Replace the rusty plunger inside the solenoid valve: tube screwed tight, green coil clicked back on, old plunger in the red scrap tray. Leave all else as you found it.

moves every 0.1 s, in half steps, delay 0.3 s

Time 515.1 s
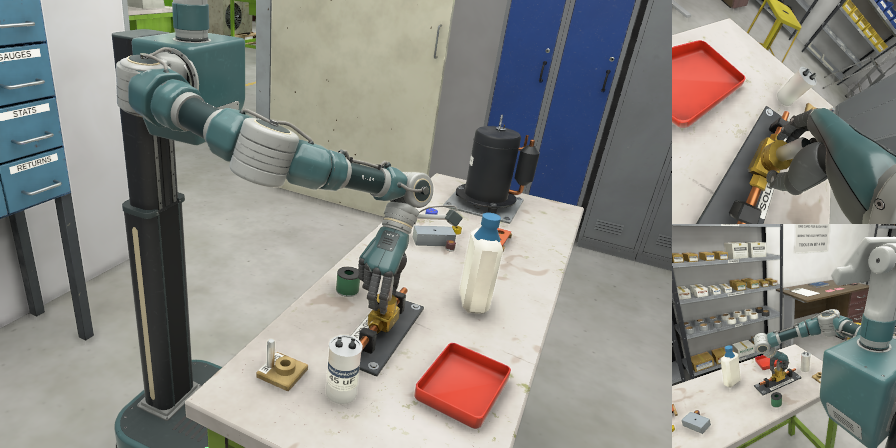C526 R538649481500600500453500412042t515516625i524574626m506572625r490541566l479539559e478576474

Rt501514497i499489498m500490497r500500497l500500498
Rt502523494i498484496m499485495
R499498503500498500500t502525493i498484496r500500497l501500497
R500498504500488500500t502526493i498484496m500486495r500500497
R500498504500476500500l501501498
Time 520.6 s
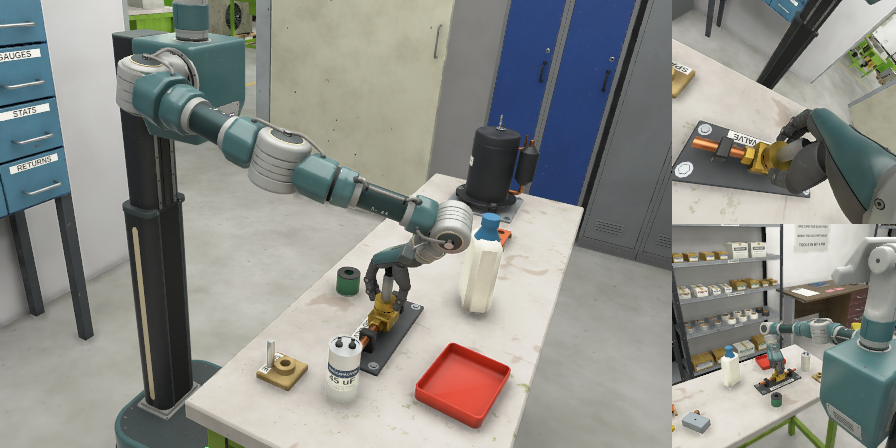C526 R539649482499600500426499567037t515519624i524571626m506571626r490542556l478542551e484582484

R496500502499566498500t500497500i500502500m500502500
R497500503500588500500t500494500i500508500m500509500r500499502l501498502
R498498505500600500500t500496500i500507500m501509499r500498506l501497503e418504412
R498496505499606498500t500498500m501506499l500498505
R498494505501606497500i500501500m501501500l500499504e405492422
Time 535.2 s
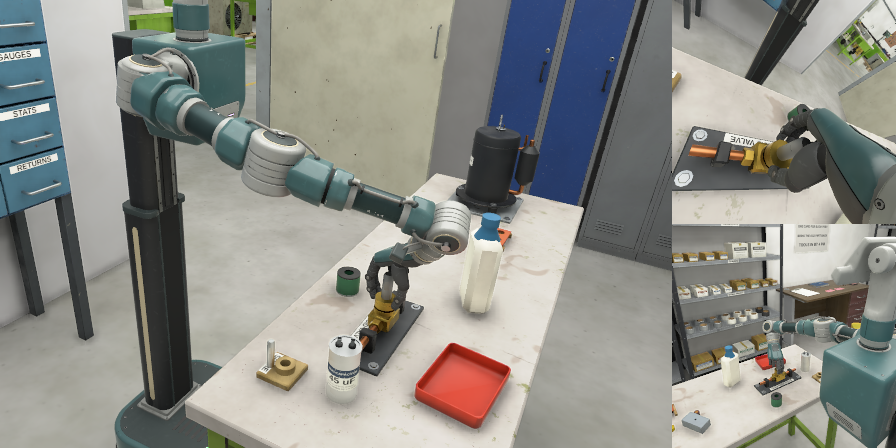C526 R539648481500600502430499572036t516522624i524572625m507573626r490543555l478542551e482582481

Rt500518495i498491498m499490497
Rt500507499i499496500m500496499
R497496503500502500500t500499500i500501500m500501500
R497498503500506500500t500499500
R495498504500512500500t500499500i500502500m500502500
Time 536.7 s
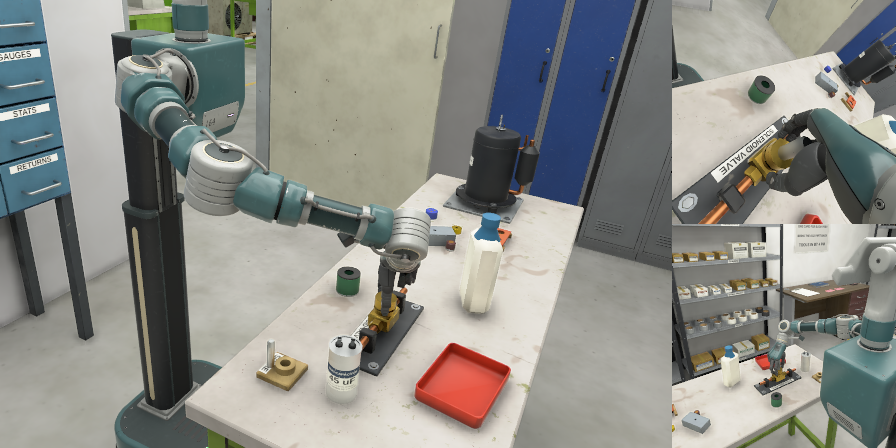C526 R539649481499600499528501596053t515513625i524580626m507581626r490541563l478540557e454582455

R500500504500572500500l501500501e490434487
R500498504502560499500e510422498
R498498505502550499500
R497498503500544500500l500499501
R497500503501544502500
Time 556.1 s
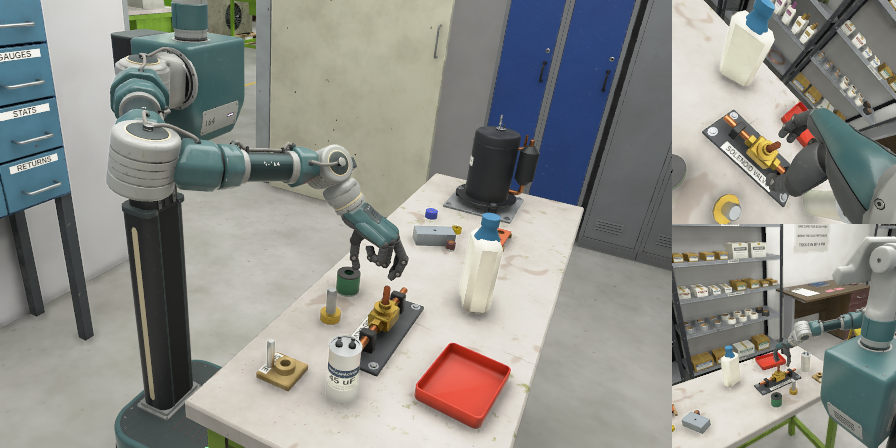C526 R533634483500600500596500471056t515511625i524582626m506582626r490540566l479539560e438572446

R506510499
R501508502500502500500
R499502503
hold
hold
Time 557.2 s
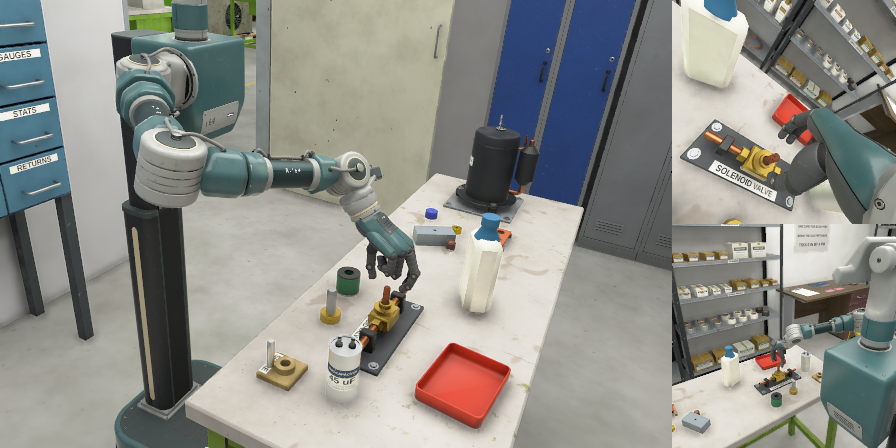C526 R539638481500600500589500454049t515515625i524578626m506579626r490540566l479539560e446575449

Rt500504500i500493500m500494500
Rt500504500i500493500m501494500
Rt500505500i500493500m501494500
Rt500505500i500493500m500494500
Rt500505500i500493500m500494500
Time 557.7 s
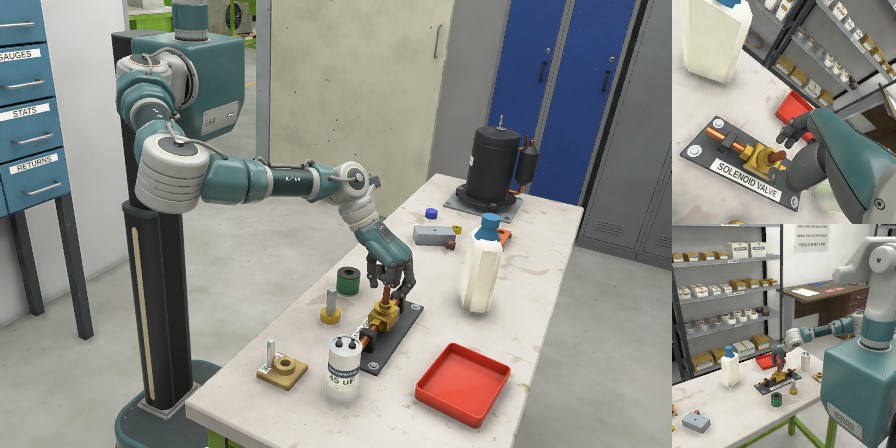C526 R539643481500600500589500454032t515521625i524568626m506569626r490540566l479539560e446578450

Rt500505500i500493500m500494500
Rt500506499i500493499m500494499
Rt500506499i500493499m500494499
Rt499505500i500494500m500494500
Ri500496500m500495500
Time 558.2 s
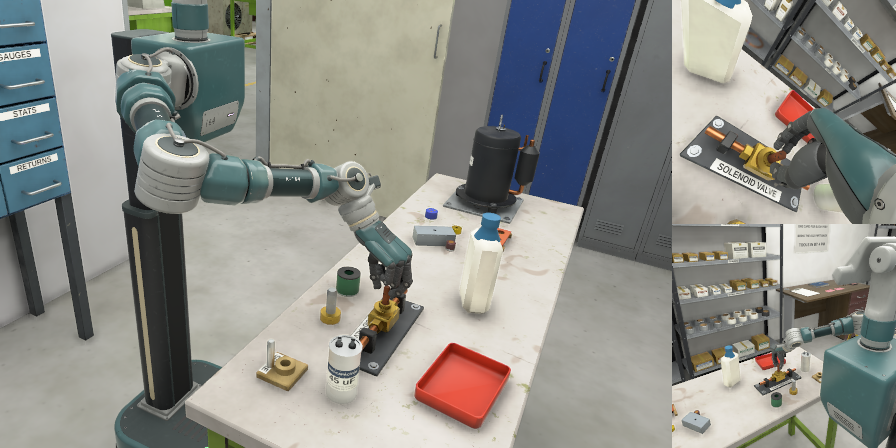C526 R539642481500600500589500453015t515529625i524557626m507559626r490540566l479539560e446578450

Rt500501500i499499499m500499499
Rt501505498i499498498m499498498r500501499l500500499
Rt501510496i499497498m499497497r500500497l500500497
Rt500507498i499498499m500497499l501500497
Ri499497499m500496498r500500497
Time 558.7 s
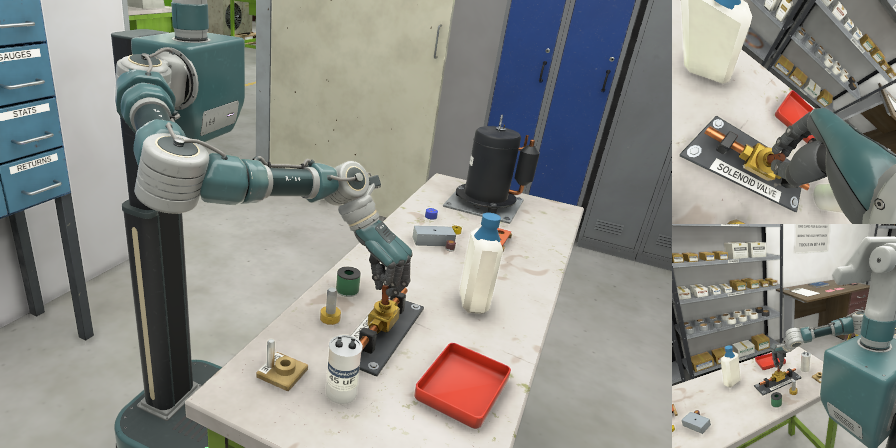C526 R539642481500600500589500453008t515531625i524552625m507556625r490540566l479539560e446578450

Rr500500497l501501497
hold
R499488503t500506498r500500497l500500498e502490499
R499476503r500500497l500500498e498484496
R499460503e498480496
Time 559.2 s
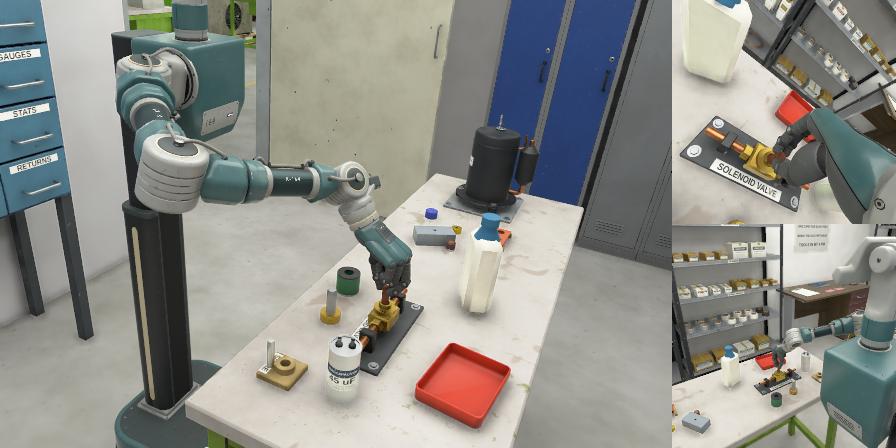C526 R539643481500600500589500453006t516533624i523552625m506556625r490540561l479540555e446578450

R504452498501502497500
R514464483505512491500m500496499r500501499l500501499
R524482465510522484500
R531496457516526482500
R531504457515526480500r499501499l500501499
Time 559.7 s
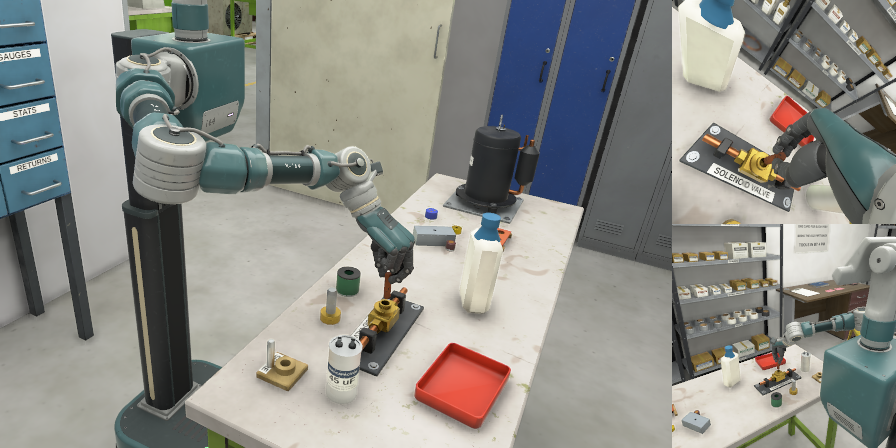C526 R539634481502600501588499452006t516533624i523552625m506556625r490540558l479540553e446574449

R531504457515526480500
R532504459515528480500e496518502
R531504457514528478500t499506499m500496498r500502499e502518504
R532506459514528478500e502516504
R532506459515528480500e505520506
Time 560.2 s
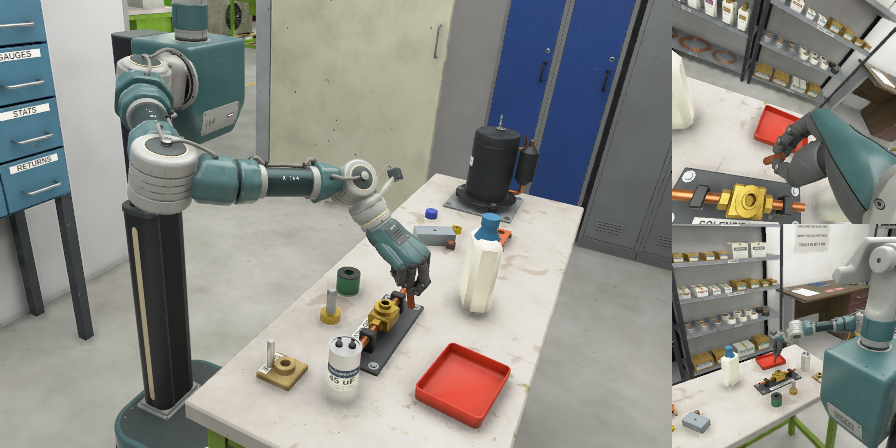C526 R549634469521597513573493432006t516533624i523552625m506555625r490541557l478541551e443578448

R532506459515526480500t500507498i500498500
R532506459515526480500
R530506460515528480500
R530508460514528478500
R532512459512528479500
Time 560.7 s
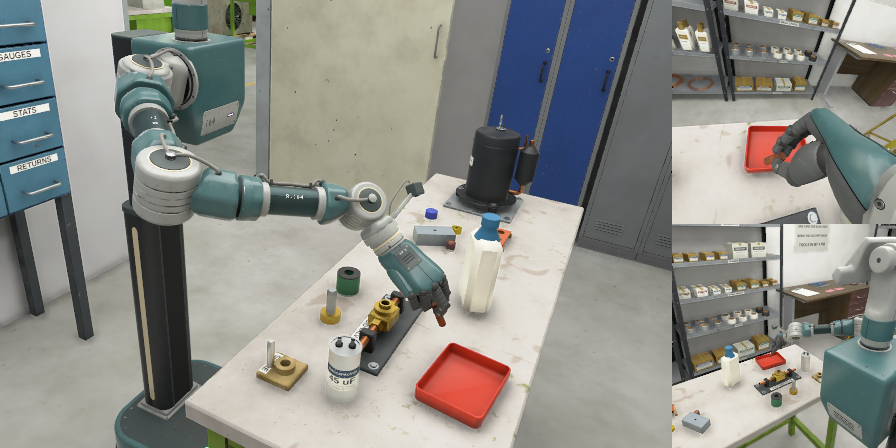C526 R559635457543588518551493414006t515533624i524552625m507556625r490543556l478542551e444583450

R531528462513526481500m499494497
R527544468514524483500m499495497e527534525
R517562479508516488500t500507498m499494497e522534525
R506568493502506495500t500509497e515534524
R498562501t500510497i499497498m500494497e512532521
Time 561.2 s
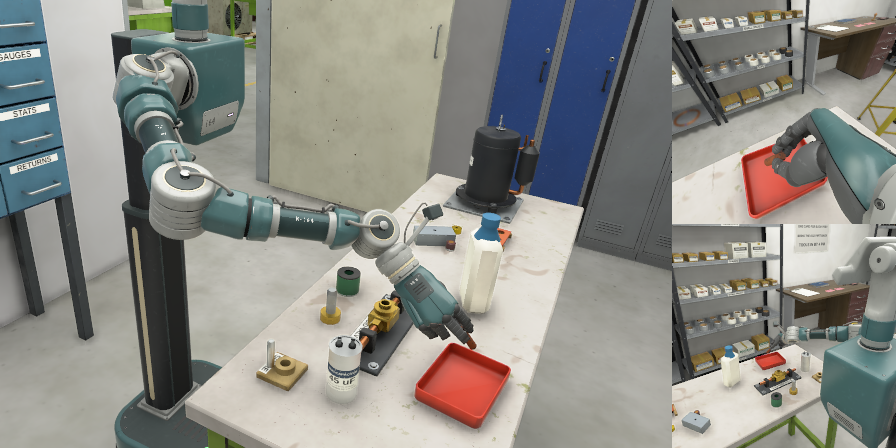C526 R569642444564575516525500403006t515533624i524552626m506555625r490543556l478542551e450592455

R497548503e510524517
R497532503t499505499i499498500m500495498
R499518503i500499500
R499506503
Rt500506498
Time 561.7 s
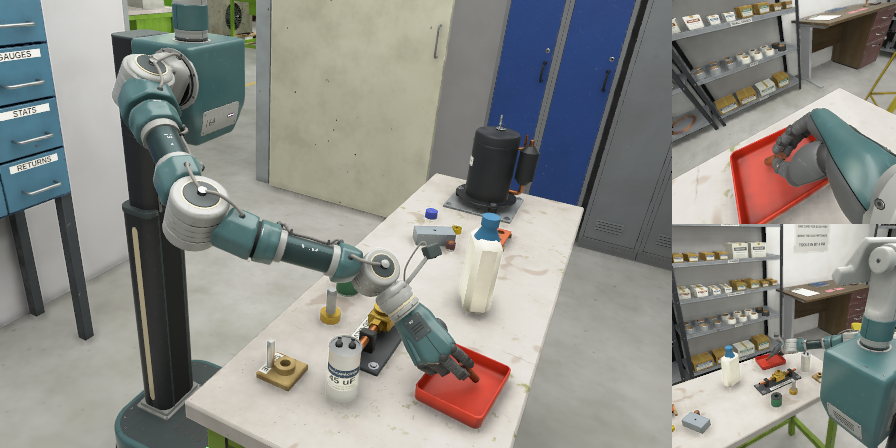C526 R570657443566573515522500402005t515533624i524552625m506555625r490543556l478542551e452599460

hold
hold
R499498503
Rt499505499m500496498
Rt500502500i500499500m500499500
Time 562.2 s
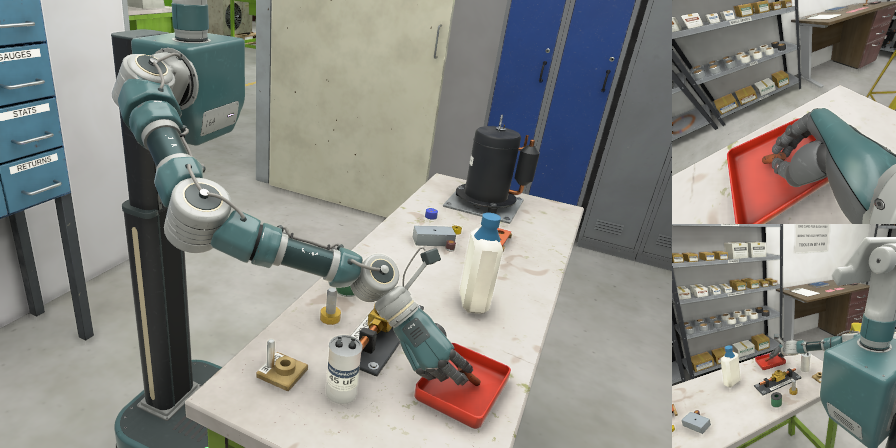C526 R570658443567573515522500402005t515533624i524551625m506556625r490543556l478542551e452600461

Rt500499500i500501500m500501500
Rt500499500i500502500m500501500
Rt500498500i500503500m500502500
Rt500498500i500503500m500502500
Rt500494500i500507500m500507499r500499501l500499501
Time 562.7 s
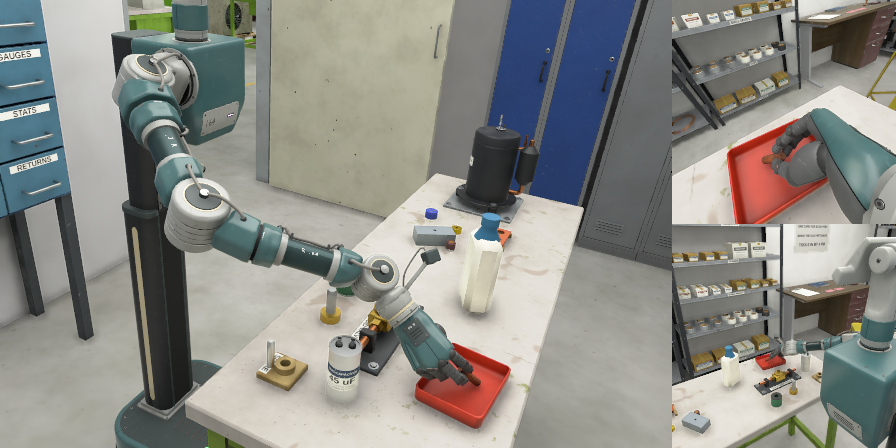C526 R570658443566573515522500402008t515532624i524552625m506557626r490543556l478542551e452600461

Rt500489500i500516500m500512499r500498504l500499504
Rt500485500i500519500m500516500l500499503
Rt500490500i500515500r500497504l501499506
Rt500496500r500499505
Rl501499504
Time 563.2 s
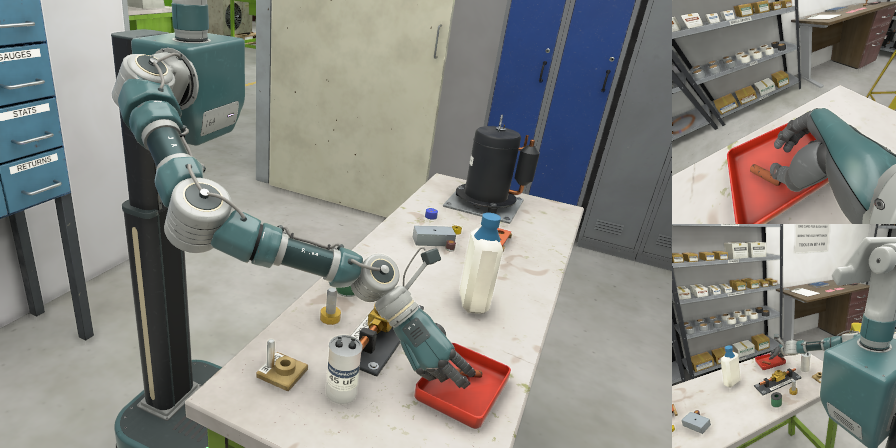C526 R570658443566573515522500402027t515523624i524564625m506567625r490541559l478540554e452600461

Rt500501500r500501503
hold
Rr500500502
R497490503r500500501
R497480503
R496464502
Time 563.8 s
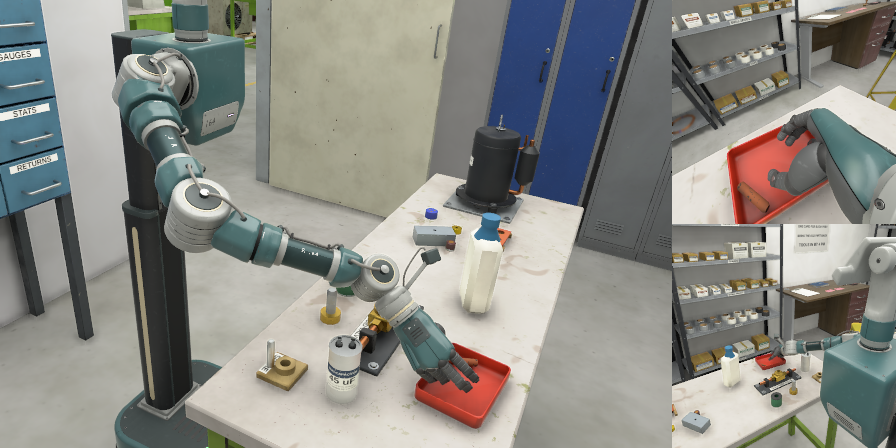C526 R570658443566573515522500402044t515517624i524575625m506576626r490540565l479539559e452600461

R495450502
R491432500
R489418500e487460475
R478410501499500503500e478452471
R464414503499500507500e471454469
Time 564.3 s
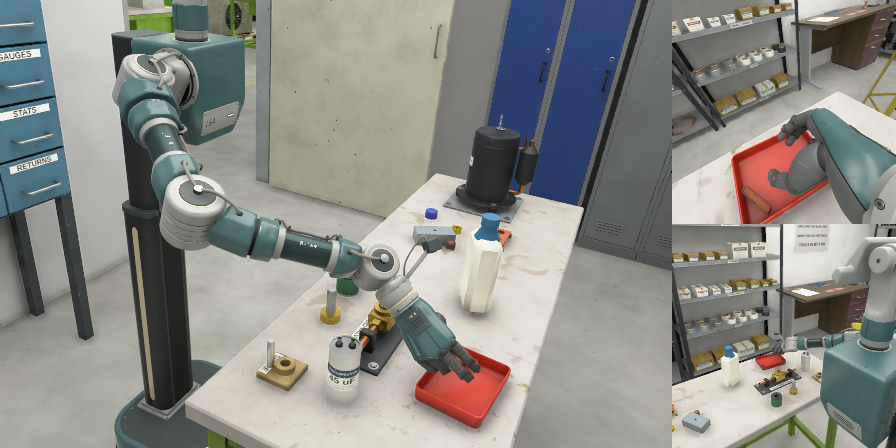C526 R570651443567573515522500402044t515517624i524576625m506576626r490540566l479539559e451597458

R441428505495498513500e457460469
R422448507493496519500e444460468
R407470509493494523500
R401486510493494527500
R399494511493494527500
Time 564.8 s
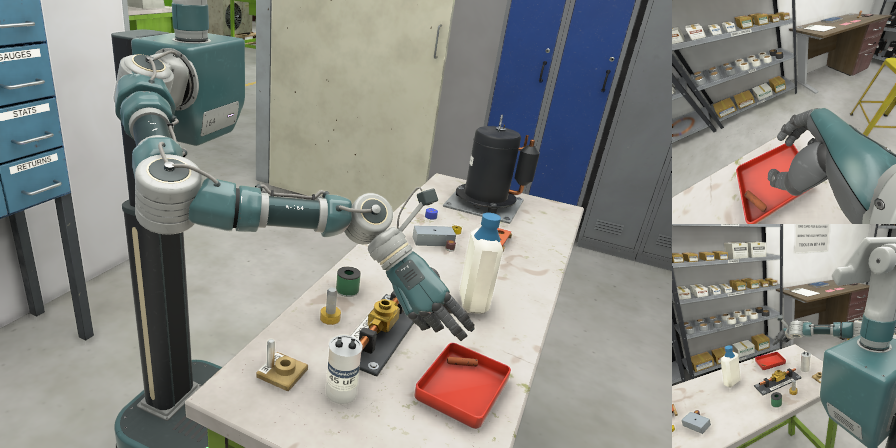C526 R561630442562577514522499403044t515517624i524576625m506576626r490540566l479539559e442586450

R398496511493494527500
R398496511493494527500e439472486
R398496511491494528500
R398496511492496530500
R398498511494496529500
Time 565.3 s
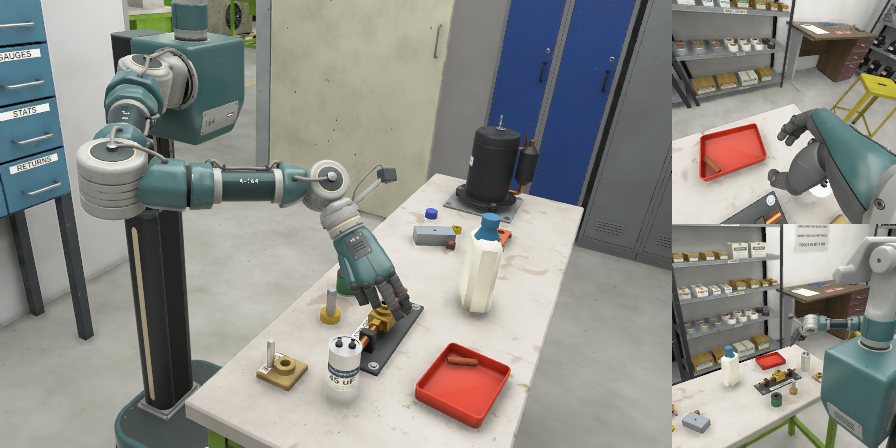C526 R531625445540591510528498404044t515517624i524576625m506576626r490540566l479539559e422576443

R399496511493494527500
R400498508491494528500
R407512509492496526500
R421528510495496522500
R446548507497496517500
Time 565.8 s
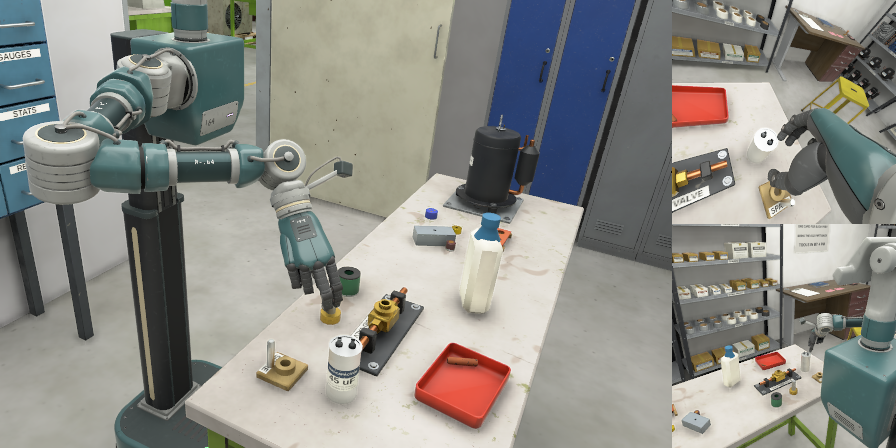C526 R505625447518598505532499405044t515517624i524576625m506576626r490540566l479539559e409572442

R471560504498498510500
R489558505e500508500
R497546503e504506500
R499530503e504504500
R497518503
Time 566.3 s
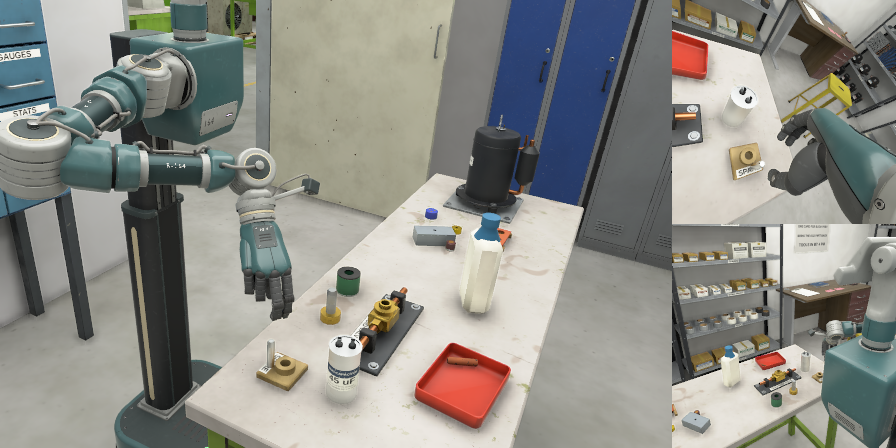C526 R486634448500600500535500406044t515517624i524576625m506576626r490540566l479539559e400573443

R499508503
R499502503
hold
hold
R499506503t500505500i500495500m500495500
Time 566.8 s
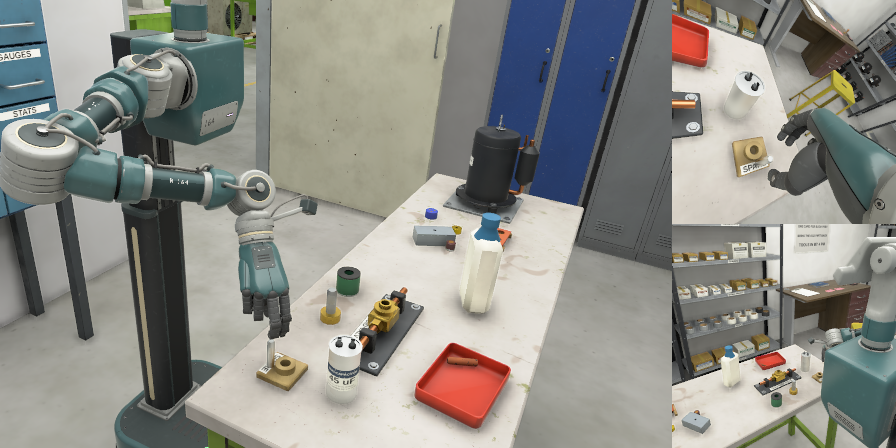C526 R486643448500600500535500406044t515517624i524576625m506576626r490540566l479539559e401574443

R499516503
R499524503i500495500m500494500
R499530503t500504500i500495500m500494500
R499530503i500495500m500494500
R499528503t500503500i500495500m500494500
R499520503t500504500i500495500m500494500
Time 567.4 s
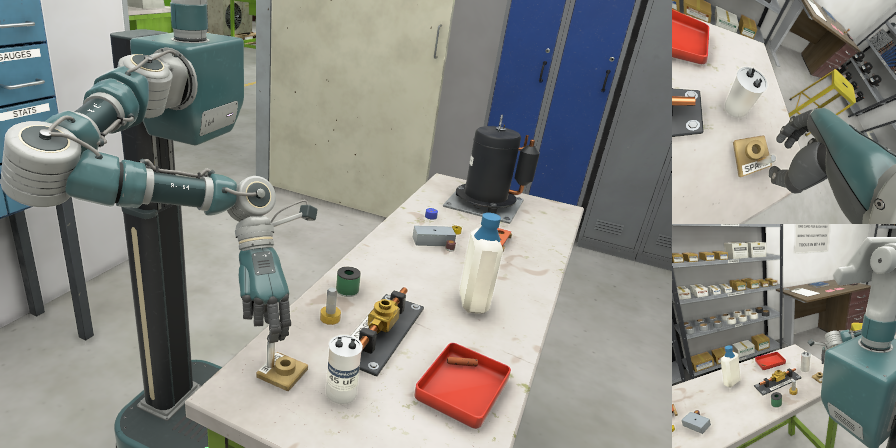C526 R486646448500600500535500406034t515522624i524571625m506571626r490540566l479539559e402575443

R497514503t500504500i500495500m500494500
Rt500504500i500495500m500494500
R499500503t500504500i499495500m500494500
Rt500504500i499495500m500494499
Rt500504500i500495500m500494499
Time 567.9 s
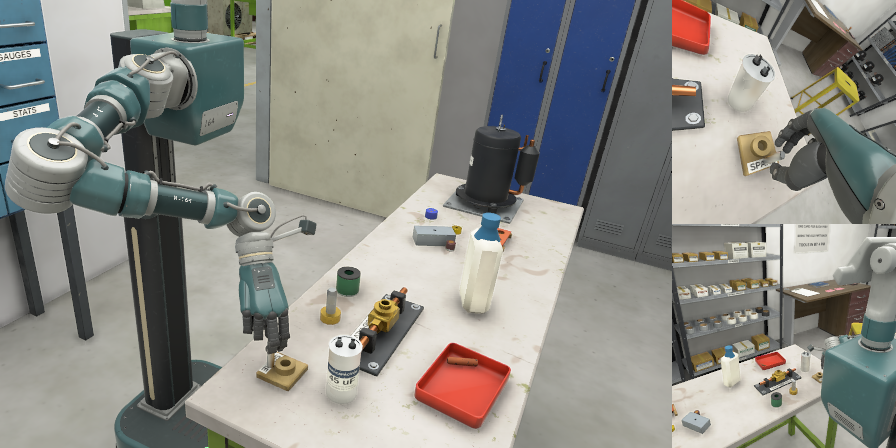C526 R486653448500600500535500406020t515527624i524563625m506561626r490540566l479539559e403577443

Rt500505500i500495500m500495500
Rt499500500i500495500m500500499
Rt500502500i500497500m500498499
Rt500506498i499498499m500496498r500500499
Rt501511497i499498498m500494498r500500497l500500498
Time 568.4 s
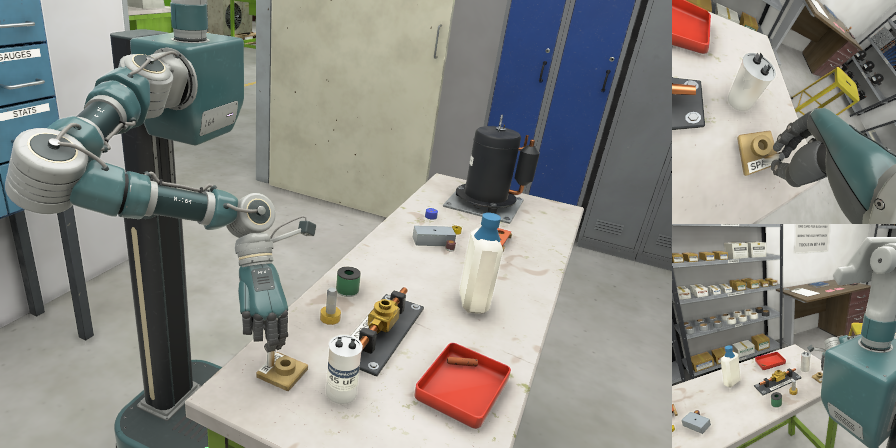C526 R486653448500600500535500406009t516531625i524555626m506554626r490540566l479539559e403577443

hold
R499498503t500508498r500500497l501500497
R499488503r500500497
R499476503r500500497l501501498
R499462503500496500500r500500497l500500498
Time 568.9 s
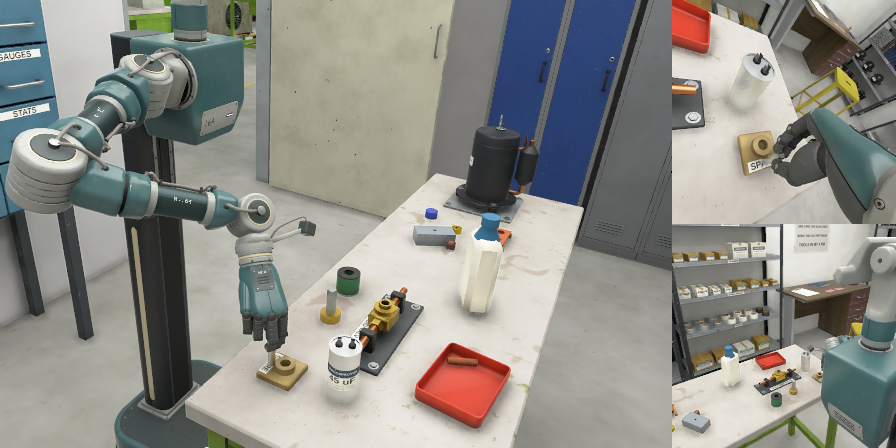C526 R486653448500600500535500406007t516532624i523554625m507554626r490540564l479539558e403577443

R499450503500490500500
R499446503500480500500r500501497l500500498
R502448504500470500500
R505452506500464500500t500510497i499497499m499493497l500501498
R513456509499464498500t500511497i499496499m499493496r499501499
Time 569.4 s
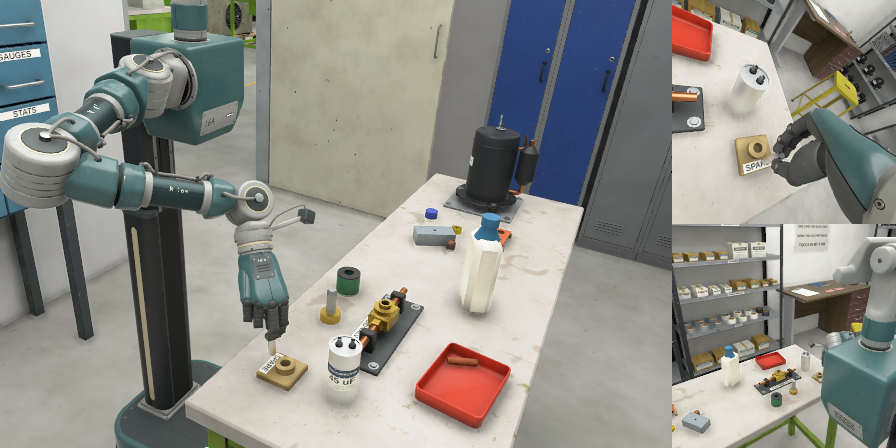C526 R486646448500600500538500408007t516532624i523554625m507554626r490540560l479539554e401575443

R527468521500464500500r499501499
R544478533500466500500l500501499
R564488544500466500500t500509497i500497499m499494497r500501499
R576496551500464500500t499507498i500498499m499495498l500501499e562508492
R580500556501464497500r500501499e570506495
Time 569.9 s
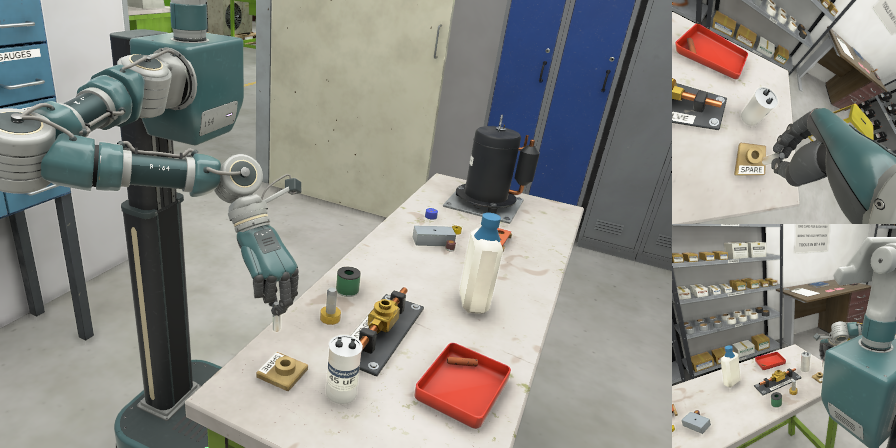C526 R489634450500600500565500424006t516533624i523554625m507554625r490541557l479540552e394570444

R579500554499466498500t499508498
R579500554500466500500t500509498i499497499m500494497
R582498555502464499500t500508498r500501500
R579498554501464497500
R575498554499466498500t500509498
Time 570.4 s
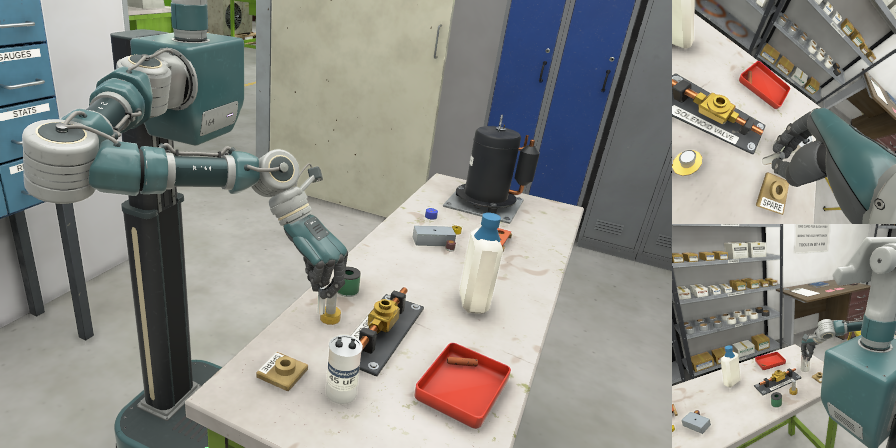C526 R509633462500600500587500450006t515533624i524554625m506554626r490542556l478542551e412573442

R568498548499470498500t500510497i499496499m500493497
R558500542499474498500t500511497
R543504531500480500500t500509498i499497499e543498511
R530510524500486500500t500508498
R517512514t500507498i500498499m499494497
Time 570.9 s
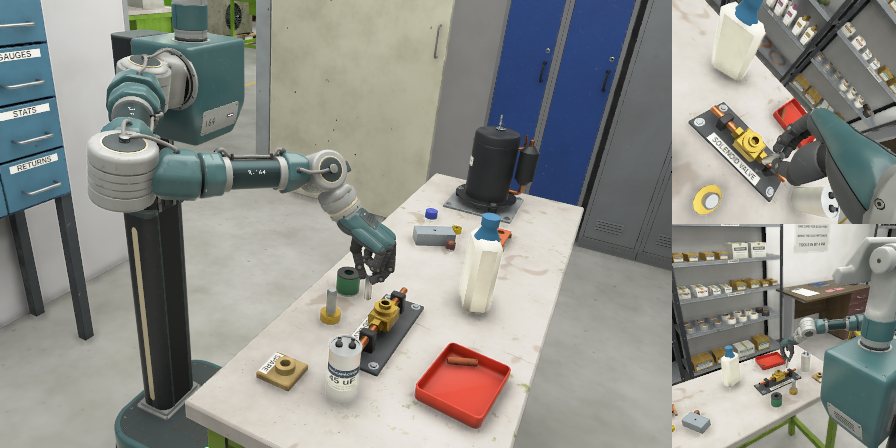C526 R533633477500600500599500483006t515533624i524554625m507554626r490543556l478542551e435576445

R505514506
hold
hold
hold
R501504502
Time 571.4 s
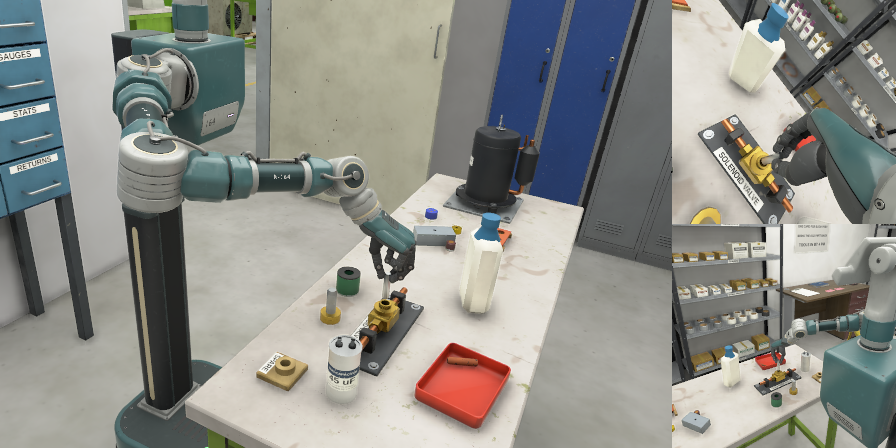C526 R539635481500600500600500491006t516533625i524554625m506554626r490543556l478542551e440577447

R502508499
R502510499500498500500
R499512503
R498516505
R499520503
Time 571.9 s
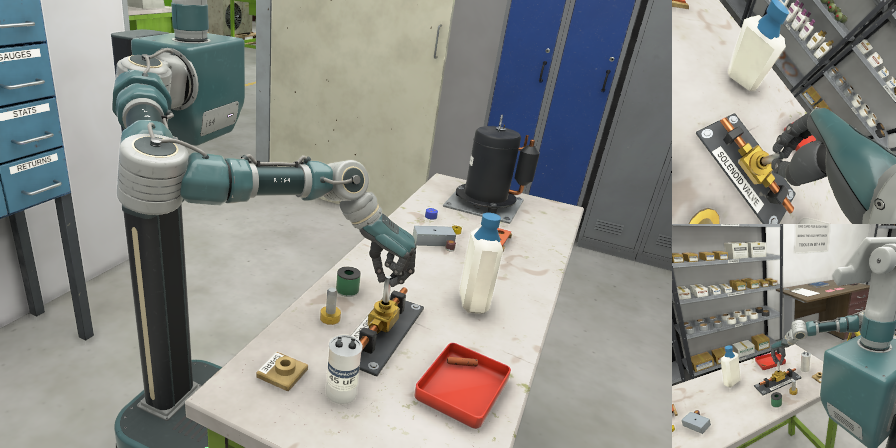C526 R539637480500600500600500491006t516533624i524554625m506554626r490543556l478542551e440577447

R499518503
R499514503
hold
hold
R499500503
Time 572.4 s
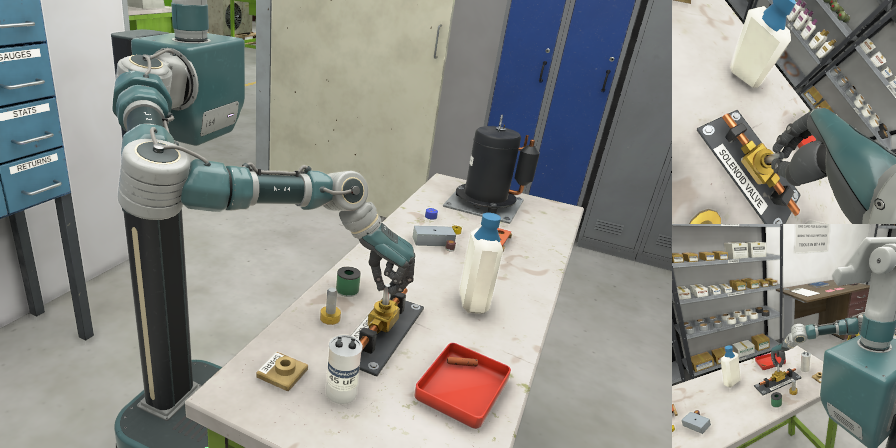C526 R539642481500600500600500492006t516533624i524554625m506554626r490543556l478542551e440580448

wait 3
Rt500504499i500499500m500497499
Rt500499500i500500501m500499500
Ri500501500m500501500
Rt500499500i500502500m500502500
Rt500498500i500503500m500503500
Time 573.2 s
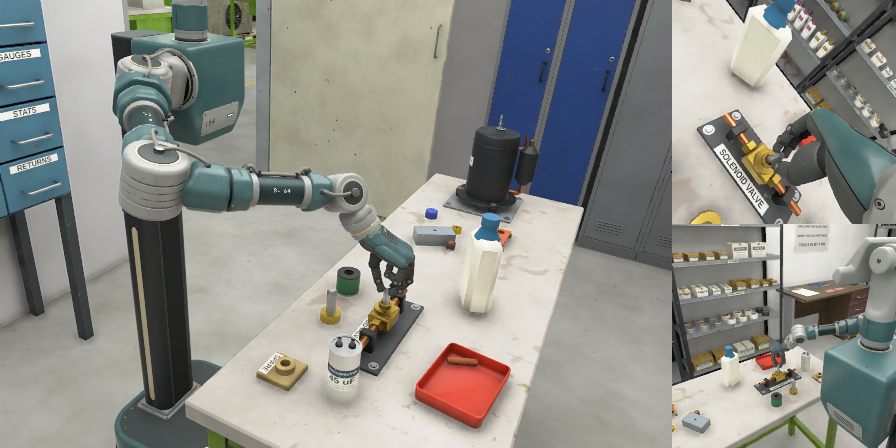C526 R539642481500600500600500492007t516532625i524554625m506554626r490543556l478542551e440580448

Rt500497500i500503500m500503500
Rt500492500i500510500m500512500r500498503l500499503
Rt500488500i500515500m500516500r500499503
Rt499485500i500519500m500519500r500498506l501498506
Rt499483500i500519500m500518500r500500504
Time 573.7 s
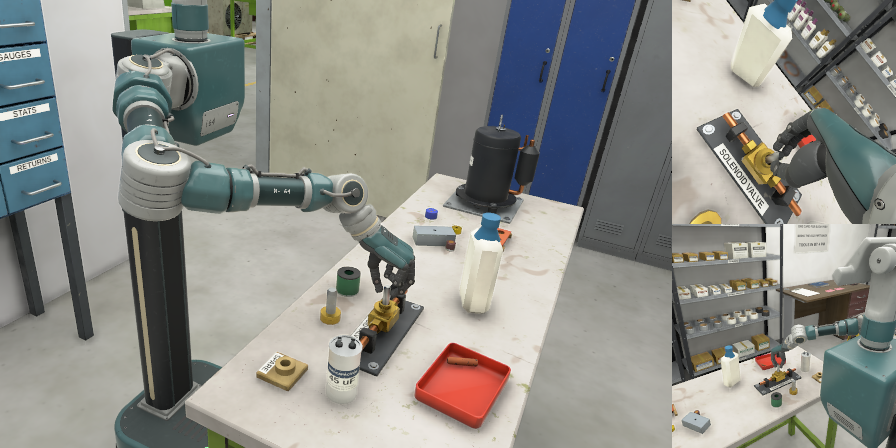C526 R539643480500600500600500492014t516529625i524557626m506558626r490543556l478542551e440580448

Rt500483500i500518500m500517500r500499502l500500503
Rt500487499i500514499m500513499r500500502l500500502
Rt500494499r500500502
Rt500499500i500503500r500500502
R499494503500498500500t500501500r500500502l501500501
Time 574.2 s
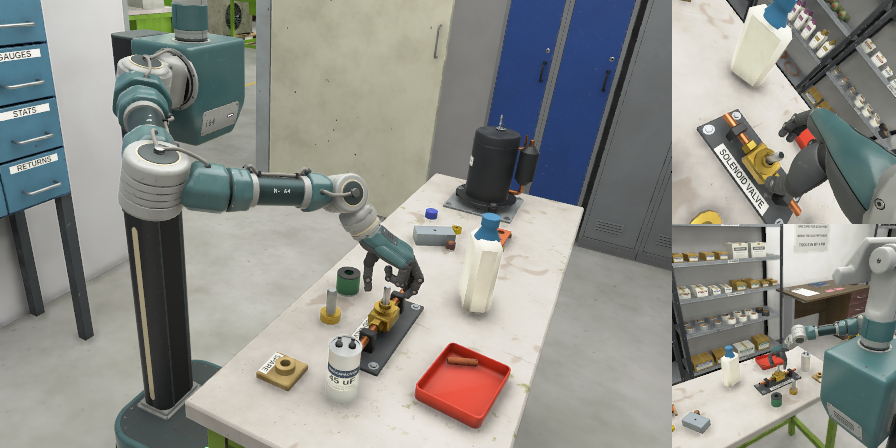C526 R539643481500600500600500492069t515503625i524588626m507588626r490541562l478540558e440580448

R499488503500494500500
R499478503499488498500r500499501
R497466503499480498500r500499501
R494462505500472500500
R485468507500468500500
